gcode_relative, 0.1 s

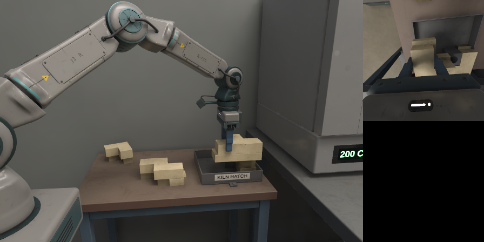R 421 -532 931, -1 0 -100, 100 3 -1, 48. Base. Camera -383 -354 1250, 96 -3 -28, -4 -100 -3

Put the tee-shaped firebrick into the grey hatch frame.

G91 G1 X0.8 Y0.0 Z-2.6 A-0.1 B-0.5 C0.0 S42.0
